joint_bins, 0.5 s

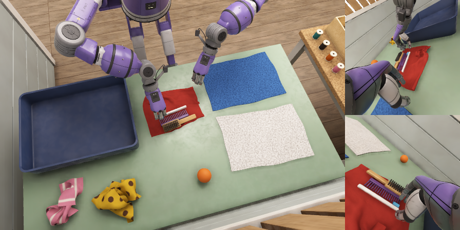R joints 128 33 -123 109 45 -56 91, 544 -81 62, 1 -2 -100, 99 11 0, 28, tips 16 25 124, 21 69 126, 4 69 125, -12 69 122. L joints 106 66 -94 132 55 -50 36, 427 135 87, 0 0 -100, -76 65 0, 33, tips 15 -23 125, 21 -71 126, 4 -71 125, -13 -72 122. Torso joints 404. Base. Camera 955 -135 1040, -36 10 -93, 25 97 1

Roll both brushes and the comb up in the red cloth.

135 144 127 162 123 103 158 78 127 127 128 128 128 128 128 128 128 128 128 128 129 128 125 127 127 130 128 88 128 128 128 128 128 128 128 128 128 128 128 128 129 128 128 128
